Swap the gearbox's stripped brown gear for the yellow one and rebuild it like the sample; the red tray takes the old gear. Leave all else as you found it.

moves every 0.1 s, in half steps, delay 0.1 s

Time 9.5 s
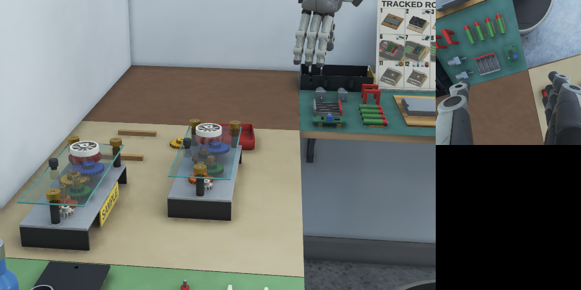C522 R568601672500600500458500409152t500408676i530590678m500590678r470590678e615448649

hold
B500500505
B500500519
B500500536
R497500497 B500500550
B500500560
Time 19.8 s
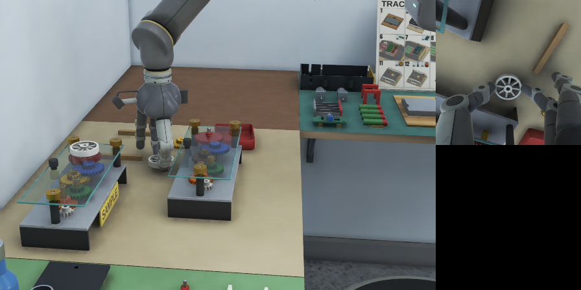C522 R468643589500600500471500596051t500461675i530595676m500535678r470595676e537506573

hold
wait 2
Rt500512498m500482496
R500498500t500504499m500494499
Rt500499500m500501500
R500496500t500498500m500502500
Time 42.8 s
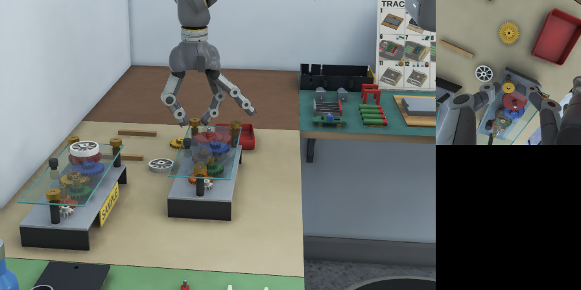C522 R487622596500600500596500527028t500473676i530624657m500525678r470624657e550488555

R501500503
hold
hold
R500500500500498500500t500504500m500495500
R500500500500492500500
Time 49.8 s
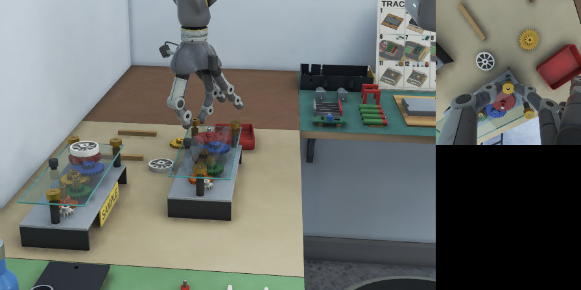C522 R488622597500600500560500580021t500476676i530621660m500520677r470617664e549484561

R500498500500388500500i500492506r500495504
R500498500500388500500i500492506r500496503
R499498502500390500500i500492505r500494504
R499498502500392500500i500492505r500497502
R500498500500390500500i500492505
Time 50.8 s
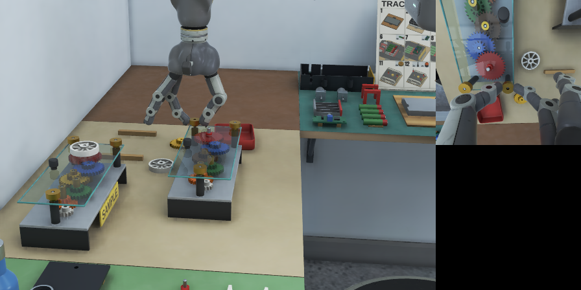C522 R487622596500600500400500507020t500476676i530598675m500520677r470605672e545473589

R499498502500390500500r500497502e498496540
R499498502500392500500
R500500500500390500500
R499500502500390500500
R499498502500390500500r500501499
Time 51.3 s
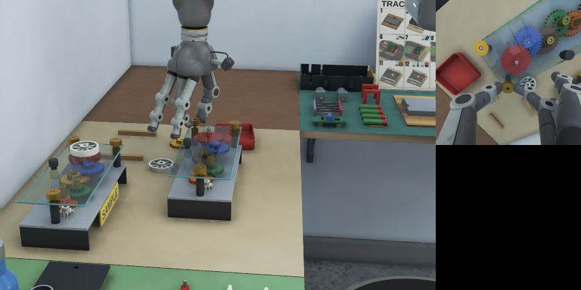C522 R487622596500600500446500416020t500476676i530595677m500520678r470603673e545472601

R500500500500392500500
R500500500500390500500
R500498500500398500500m500489496r500498501
R499500502500438500500
R500500500
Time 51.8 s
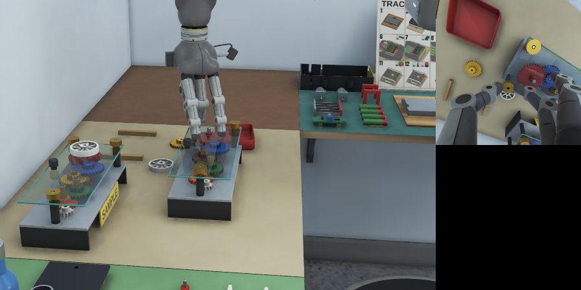C522 R487622596500600500540500409020t500477675i530595677m500520678r470602673e545473613

Rr500498501
hold
Rt500505499m500491497
R500500500500504500500t500502499m500497499r500501500
R500500500500516500500t500499500m500501500
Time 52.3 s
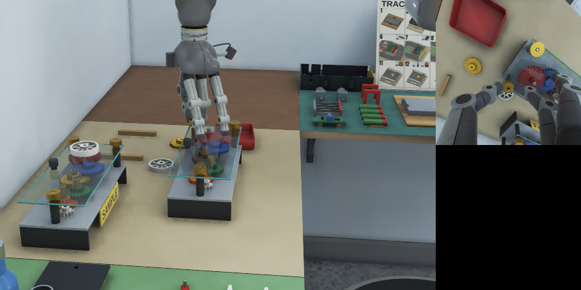C522 R487622596500600499543500410020t500477676i530595677m500521678r470600674e545474614

R500500500500554500500t500498500m500502500
R500500500501594498500t500497500m500503500
R500500500501612498500
R500500500500614500500e501494447
R502498501500616500500i500511494m500501500r500508495
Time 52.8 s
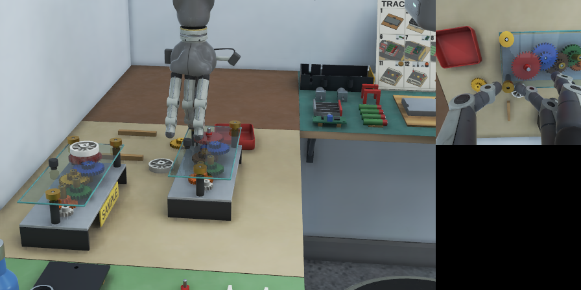C522 R487622596500600500461500408027t500474676i530595677m500524678r470602674e544472604

R500498500500614500500i500517491r500509494
R500500500500612500500i500517490r500517488
R502502501501614498500i500516489r500513490
R502500501501614498500i500512491
R500500500500612500500i500510492r500507494
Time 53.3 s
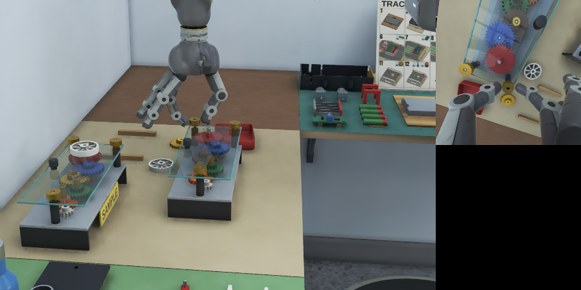C522 R487622597500600500401500483028t500473676i530614665m500525678r470618663e545472594

R500500500500614500500t500499500i500507494
R502500501500614500500r500504496
R500500500500612500500i500503498r500502498
R500500500500612500500i500502499r500502498
R500500500500614500500
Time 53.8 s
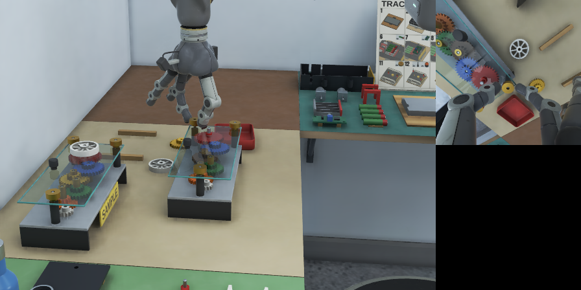C522 R487622597500600500449500586029t500473676i530625657m500525678r470624658e546475578

R500500500500614500500
R502500501502612501500
R502500501502612501500
R500500500500612500500
R500502500500614500500e509536446
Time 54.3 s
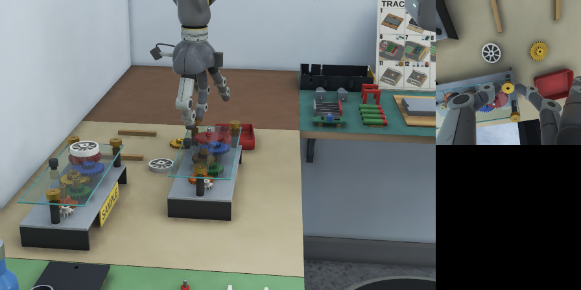C522 R488621597500600500554500584029t500473676i530625657m500525678r470625657e548482564

R500502500500614500500
R501500498500606500500
R500498500500564500500
hold
hold
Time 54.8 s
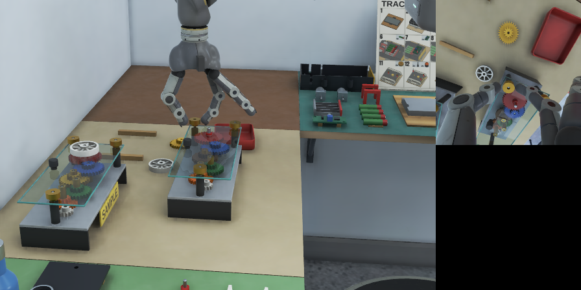C522 R487621597500600500597500526029t500473676i530625657m500525678r470625657e550488555

hold
Rt500504500m500495500
R502500501500494500500
R502500501500480500500t500504500m500495500
R500500500500462500500t500504500m500500499
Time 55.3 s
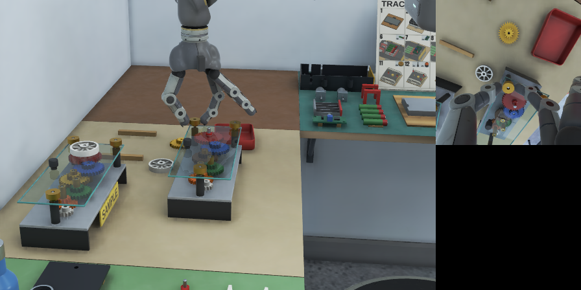C522 R488622597500600500595500530023t500475676i530625657m500522679r470625657e550488555

R500500500500430500500t500502499m500496498r500499501
R499500502500402500500t500504499i500497502m500491497r500495504
R500500500500392500500t500506498i500493506m500486496r500493506
R500498500500390500500i500492507r500492506
R500498500500390500500t500508497i500492506r500492506
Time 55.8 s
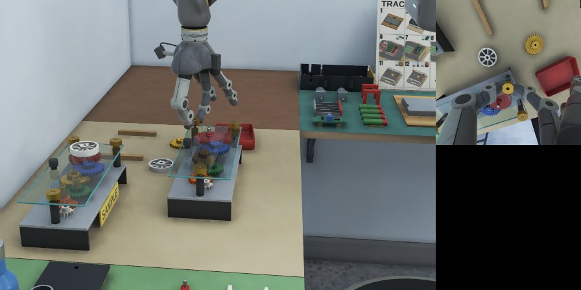C522 R488622597500600500544500590020t500476676i530620661m500520678r470620661e548482564

R500500500500390500500i500492506m500489496r500492506
R500498500500390500500i500492506r500492505
R500498500500390500500i500492505r500492505
R500500500500390500500i500492505r500492505
R500498500498390499500i500495503r500492505
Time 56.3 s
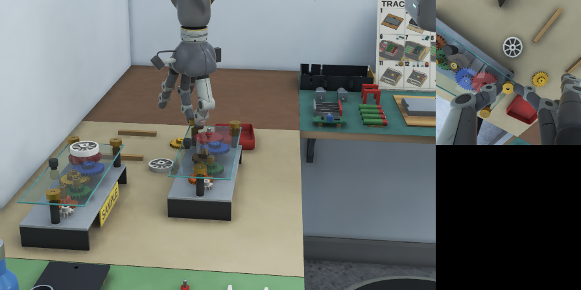C522 R487622597500600500442499582020t500476675i530608670m500520678r470608669e546475577

R500498500498390499500i500494503r500492505
R500498500500390500500r500491504e495492541
R500498500500392500500r500493504
R500500500500392500500i500495502r500495502
R499498502500390500500
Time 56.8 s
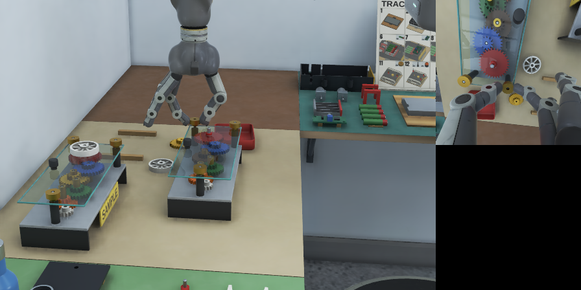C522 R487622596500600500401500489020t500476675i530601674m500519678r470597675e545472590

R499498502500390500500i500495502
R499500502500390500500
R499500502500390500500
R501500503500390500500
R502500501500390500500
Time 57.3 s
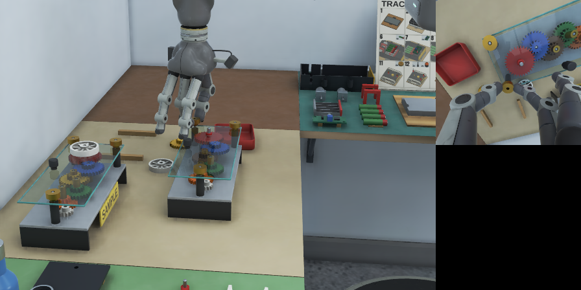C522 R487621596500600500462500408020t500476675i530596676m500520678r470595676e545472603

R502500501500390500500
R500500500500400500500
R499500502500438500500
hold
R500500500500498500500
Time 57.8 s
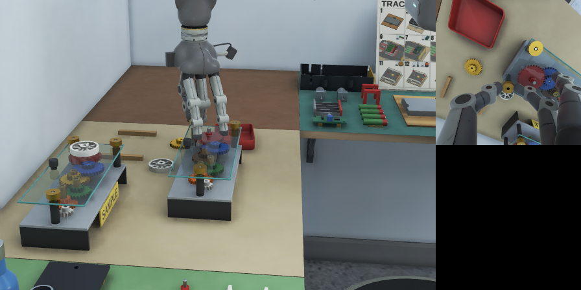C522 R488621596500600500541500409020t500477675i530595676m500520678r470595676e545473614

hold
hold
R500494500
R500488500
R499484502
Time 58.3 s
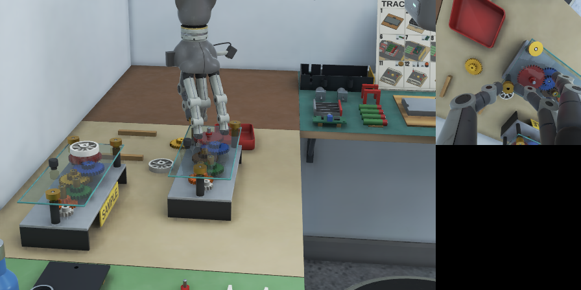C522 R487621596500600500541500409020t500477675i530595676m500520678r470595676e545473614

R500482500
R500482500
R502484501
hold
R500496500
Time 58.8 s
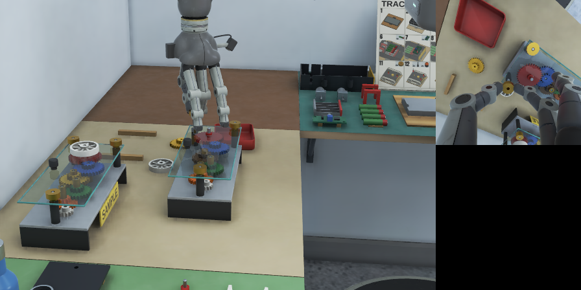C522 R488616597500600500541500409020t500477675i530595676m500520678r470595676e547470614

hold
hold
R492492522500528500500
R481488551500558500500e503496499
R474500576500568500500e496510511
R470520591500568500500e488528526
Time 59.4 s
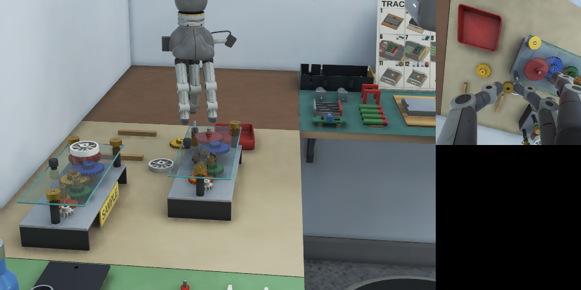C522 R485615604500600500514500401020t500477675i530595676m500520678r470595676e547469614

R467530601500566500500
R465532600500566500500
R469538595500566500500
R472552588500566500500
R477572566500566500500
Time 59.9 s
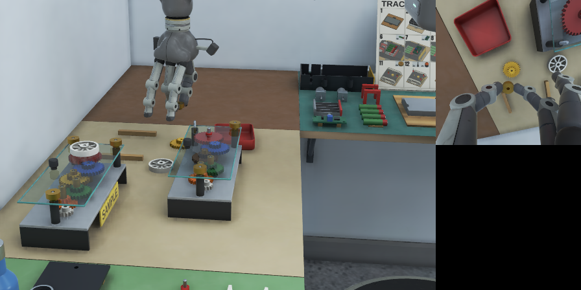C522 R476624630500600500451500413020t500477675i530595676m500520678r470595676e543481622

R484584543502562501500
R492576521501538503500
R498558506501514503500
R502538501
R501522498
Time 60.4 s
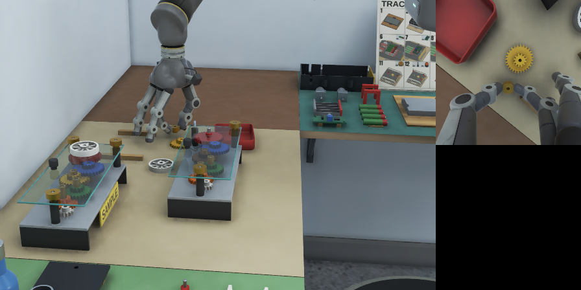C522 R473644639501600500423500437020t500477675i530595676m500520678r470595676e537501625

R501510498
hold
hold
Rt500505498m500492497
R500498500t500502499m500497499
R500496500t500499500m500501500
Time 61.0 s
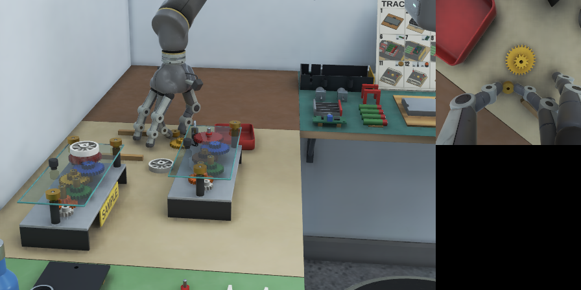C522 R473645639500600500423500436020t500477675i530595676m500520678r470595676e537502625

R500494500500502500500t500498500m500502500
R500482500500504500500t500497500m500503500
R503466497500514500500t500496500m500503500
R511456487500552500500t500497500i500507497m500504500r500507497
R521456473500588500500i500518490r500516491
